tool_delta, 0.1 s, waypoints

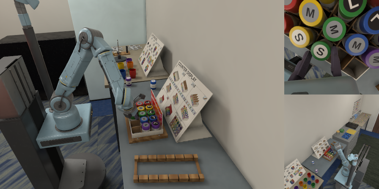R -59 628 797, 25 91 34, 82 -2 -57, 49. Base. Camera 694, -2 52 85, 100 4 0

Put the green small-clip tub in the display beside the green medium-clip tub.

R500500499501500501504 B500500500
